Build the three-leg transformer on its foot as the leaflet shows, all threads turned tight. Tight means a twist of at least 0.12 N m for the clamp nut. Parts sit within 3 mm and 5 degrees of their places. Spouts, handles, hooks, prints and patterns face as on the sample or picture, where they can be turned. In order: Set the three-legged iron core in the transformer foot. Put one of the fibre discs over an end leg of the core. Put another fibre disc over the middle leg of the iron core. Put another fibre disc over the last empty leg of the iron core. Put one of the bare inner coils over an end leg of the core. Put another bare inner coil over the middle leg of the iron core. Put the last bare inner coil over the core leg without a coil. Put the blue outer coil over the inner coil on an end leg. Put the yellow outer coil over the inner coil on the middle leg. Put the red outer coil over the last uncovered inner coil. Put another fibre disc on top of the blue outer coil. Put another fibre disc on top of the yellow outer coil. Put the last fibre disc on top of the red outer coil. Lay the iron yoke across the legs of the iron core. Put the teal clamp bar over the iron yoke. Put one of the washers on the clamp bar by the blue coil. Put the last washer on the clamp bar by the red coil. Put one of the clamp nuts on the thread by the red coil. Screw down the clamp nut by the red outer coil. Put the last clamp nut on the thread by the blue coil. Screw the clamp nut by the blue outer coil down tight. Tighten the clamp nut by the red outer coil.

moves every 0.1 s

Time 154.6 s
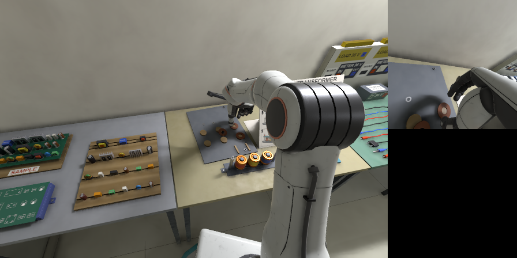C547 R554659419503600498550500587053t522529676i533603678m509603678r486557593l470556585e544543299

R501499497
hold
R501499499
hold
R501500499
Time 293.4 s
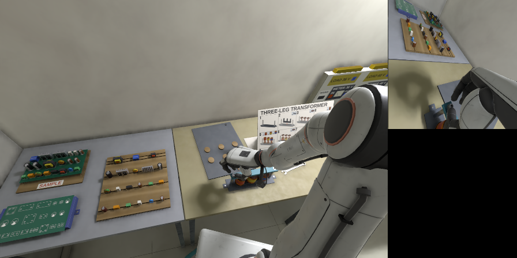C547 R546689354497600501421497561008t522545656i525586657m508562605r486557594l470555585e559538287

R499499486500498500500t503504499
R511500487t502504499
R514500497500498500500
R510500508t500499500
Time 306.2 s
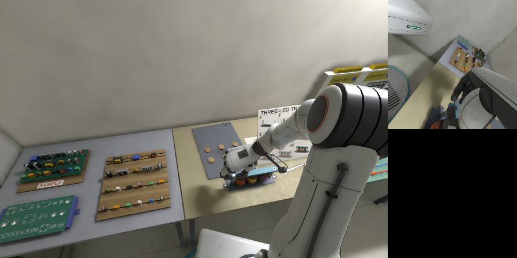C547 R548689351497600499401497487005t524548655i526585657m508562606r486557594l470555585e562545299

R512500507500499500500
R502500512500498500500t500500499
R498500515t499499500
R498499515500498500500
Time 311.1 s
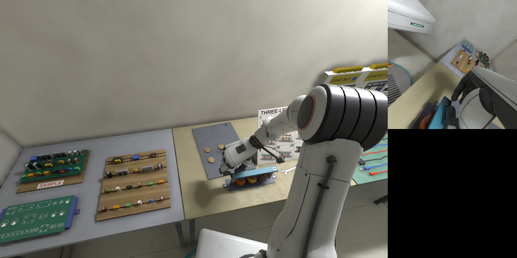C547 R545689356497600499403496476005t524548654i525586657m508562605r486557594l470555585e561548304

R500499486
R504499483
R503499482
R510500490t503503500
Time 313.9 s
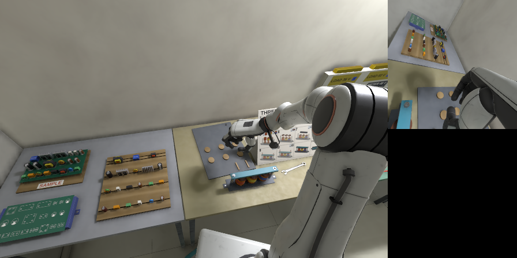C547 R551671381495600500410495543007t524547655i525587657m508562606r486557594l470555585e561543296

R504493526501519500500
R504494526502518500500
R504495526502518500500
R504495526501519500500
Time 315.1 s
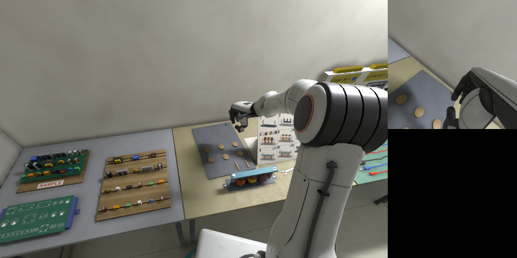C547 R555668416495600503472496596007t524547655i525587657m508562606r486557594l470555585e557545301

R502501526501518499500
R501501523501516499500
R500501519502513499500
R500501516502511499500
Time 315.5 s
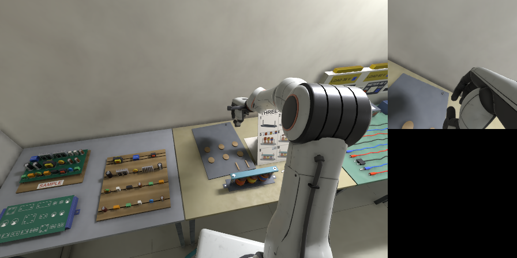C547 R556669426495600504496496600007t524547655i525587657m508562606r486557594l470555585e554548305

R500502515501511499500
R500502515500510499500
R499502514500510500500
R500503514501510500500
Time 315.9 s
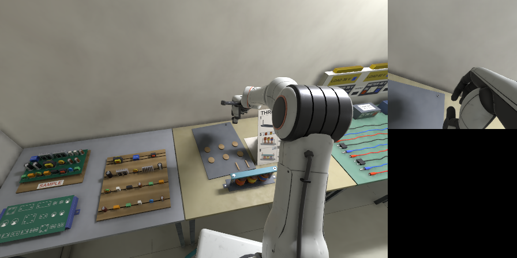C547 R556670433496600504512497599007t524547655i525587657m508562606r486557594l470555585e552552310

R500504515501511500500
R500505516501512499500
R501506518500513499500
R500508520500516500500
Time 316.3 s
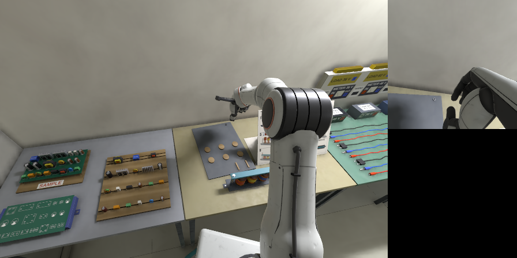C547 R556673440497600504529497595007t524547655i525587657m508562606r486557594l470555585e550557315

R500511522501518500500
R500513522501519499500
R499515521501519499500
R499518519501519500500
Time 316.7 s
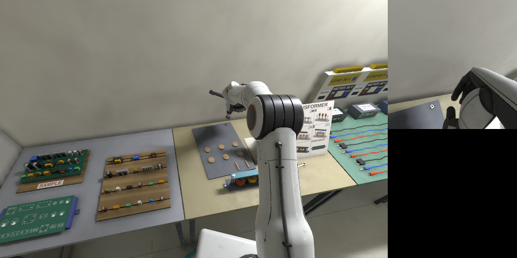C547 R556678450498600505555497584007t525547655i525587657m508562606r486557594l470555585e546568324

R498521517500518500500
R498523515500518500500
R497525512501517500500
R498529509501515500500
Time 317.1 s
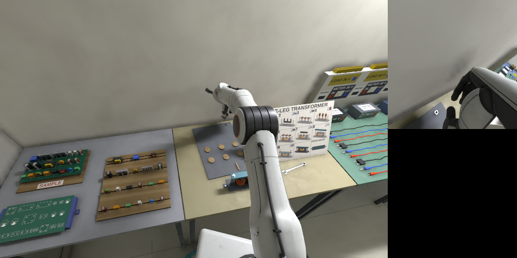C547 R555688457499600506575497566007t525547655i525587657m508562606r486557594l470555585e541584333

R499531506501512500500
R500530503
R500523500500502499500
R500511499
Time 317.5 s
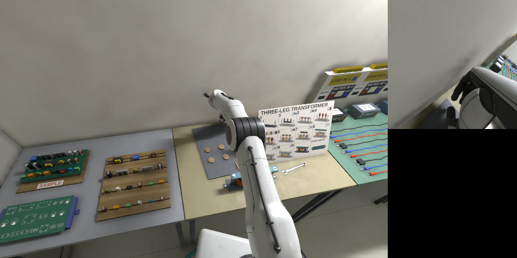C547 R555701459499600506582497557007t524547655i525587657m508562606r486557594l470555585e539597337

hold
hold
hold
hold
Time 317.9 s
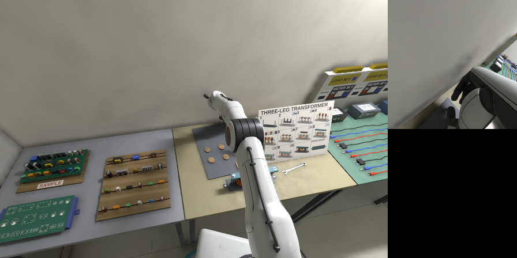C547 R555702459500600506582497557007t524547655i525587657m508562606r486557594l470555585e539598337

R501506499
R502513499
R502519499
R501518499
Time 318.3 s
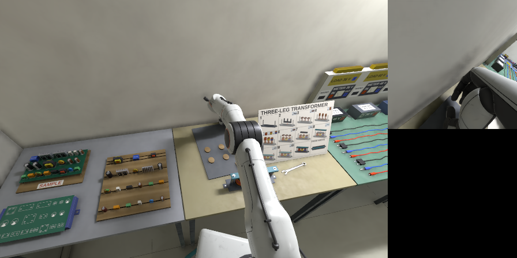C547 R555708459500600505582497557007t524547655i525587657m508562606r486557594l470555585e539602338

R501514499500501500500
R501509499
R500504499
hold
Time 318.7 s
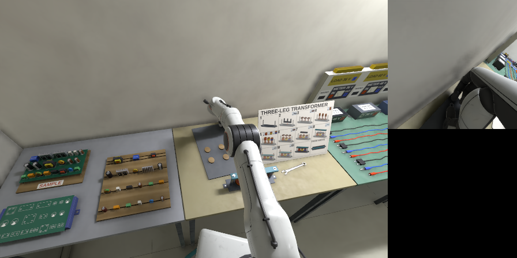C547 R555712459500600505582497556007t524547655i525587657m508562606r486557594l470555585e539606339

hold
R501498499
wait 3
R501498498
hold
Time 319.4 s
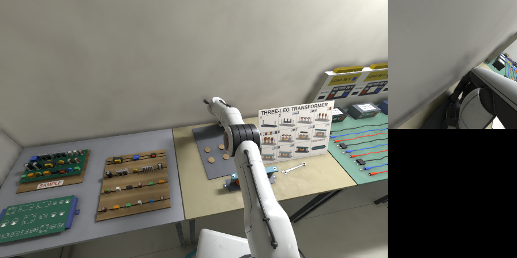C547 R555712459500600505582497556007t524547655i525587657m508562606r486557594l470555585e539606339

R501498499
hold
hold
Rt500505500i500495500
R500500499
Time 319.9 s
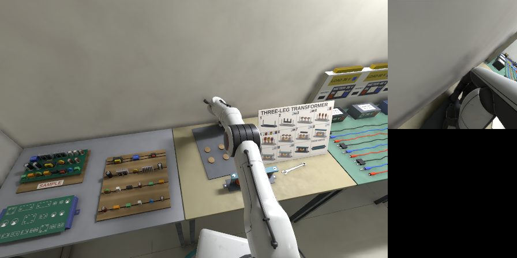C547 R555712459500600505582497556005t525547655i525586657m508562606r486557594l470555585e539606339

Rt500505500i500495500
Rt500503500i501494500
R501498499t500503500i501494500
Rt500503500i501494500
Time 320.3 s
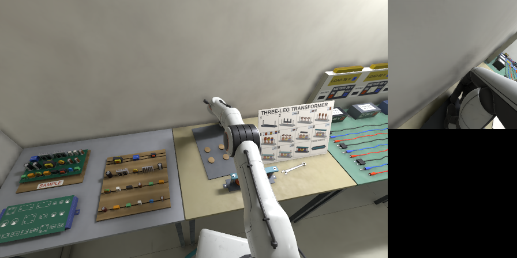C547 R555712460500600505582497556000t524552655i526580658m508562605r486557594l470555585e539606339

Rt500500499i500498499
Rt501503497i500497497m500500497r500501497l500500497
Rt501505496i500496496m500500495r500500496l501500496
Rr500500496l501501496
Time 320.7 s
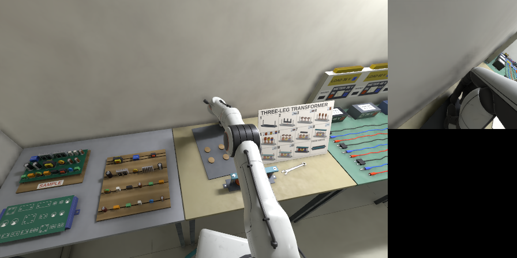C547 R555712459500600505582497556000t524551655i526579657m509562603r486557591l470556582e539606339

R501498499t501507497i501495498m500500495r500500496l501501496
R501497499m500500496r500500496l501501496
R501495499m500500496r500501496
R500494499m500500496r500501496l500501497
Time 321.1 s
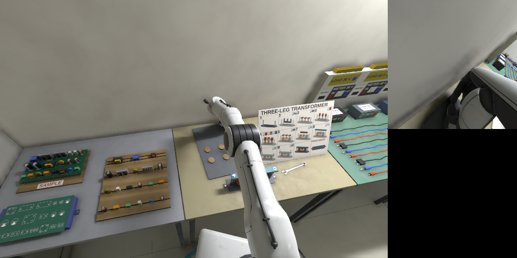C547 R555711460500600505582497556000t524552654i526579657m509562597r486557586l470557578e539605339

R500492498m500500496r500501496l500501497
R501491497m500500496r500501496l500501497
R501492497m500500496r500501496l500501497
hold
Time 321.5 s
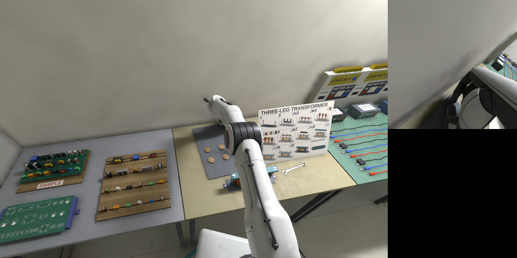C547 R555708459500600506582497556000t524552654i526579657m509562592r486558582l469558574e539602338

Rm500501497r499502498l500501498
hold
hold
R501494499
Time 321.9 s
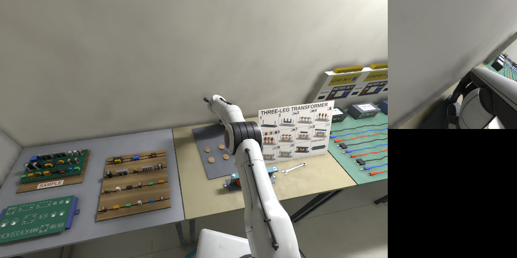C547 R555708459500600505582497556000t524552654i526579657m509563589r486560580l469559572e539602338

R501490499
R501485499
R501481498500499500500
R501466498500496500500
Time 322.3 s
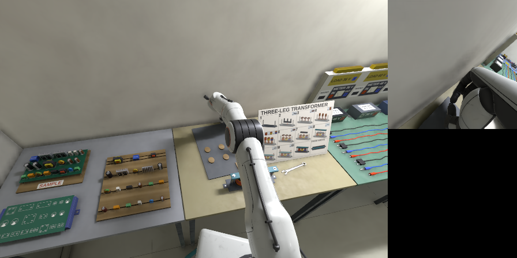C547 R555703459500600506582497557000t524552654i526579657m509563589r486560580l469559572e539598337

R501453497500493500500
R502446493499488500500
R502449486499483501500
R504452478499481501500
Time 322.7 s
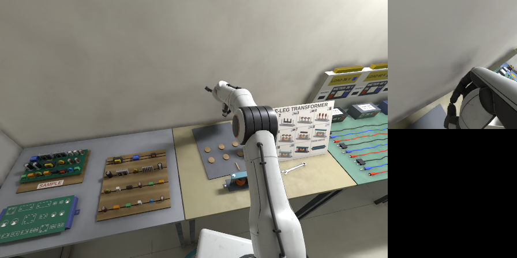C547 R555682456499600505571497570000t524552654i526579657m509563589r486560580l469559572e542579330

R505454471499481501500
R506457467499482501500
R507460465499482501500
R509463462498482501500
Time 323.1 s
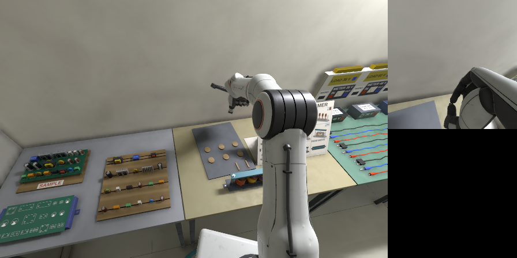C547 R557664444498600504549497587000t524552654i526579657m509563589r486560580l469559572e547557315

R510465460498481501500
R511469462498482501500
R511473465498484501500
R511477466498485501500
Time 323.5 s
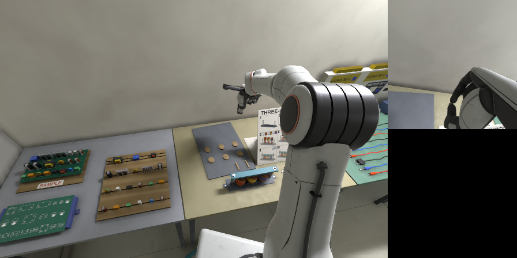C547 R562650428497600502524499597000t524552654i526579657m509563589r486560580l469559572e551544299

R511477465498485501500
R512478464498485502500
R514479462498484502500
R516480460498483501500
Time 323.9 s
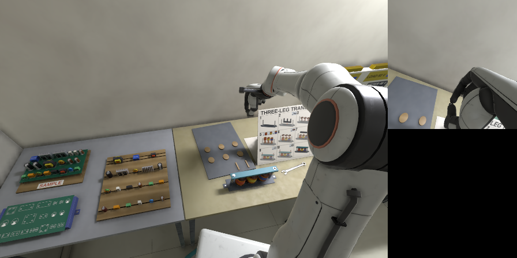C547 R567641413496600501501500600000t524552654i526579657m509563589r486560580l469559572e554537286

R519481457498482501500
R521483455498482502500
R524487455498482502500
R526491454498481501500
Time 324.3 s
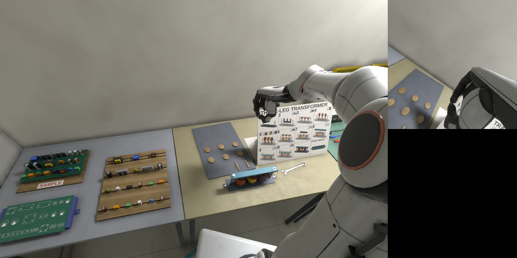C547 R575634394495600499475500597000t524552654i526579657m509563589r486560580l469559572e555533274

R528498455498481501500
R529505457497481501500
R529516461497481501500
R529526464497481501500
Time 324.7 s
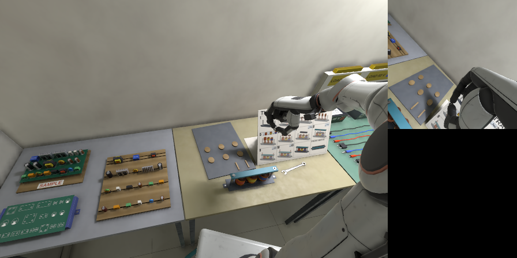C547 R588635376496600498449500586000t524552654i526579657m509563589r486560580l469559572e559533271

R526535471497481501500
R522542478497481501500
R517547485497481500500
R514551490498482499500
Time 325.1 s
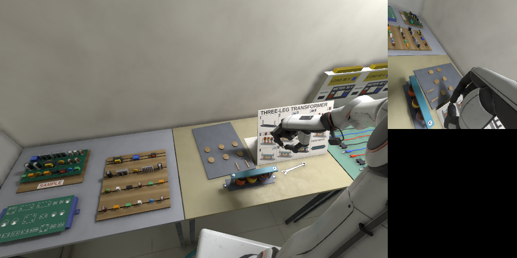C547 R597652366496600495427501568000t524552654i526579657m509563589r486560580l469559572e570538281

R509551494499482500500
R505548496499483500500
R503539497499486499500
R500529498499490499500
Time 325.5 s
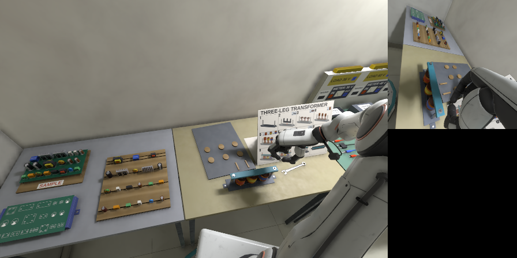C547 R600673364498600493412502548000t524552654i526579657m509563589r486560580l469559572e580548293

R499516498500495500500
R499505499
hold
hold
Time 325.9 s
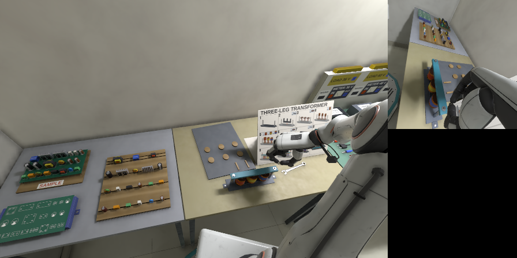C547 R600677364498600493410501544000t524552654i526579657m509563589r486560580l469559572e582550295

hold
hold
R499499500
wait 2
R499499499
hold
R499500499
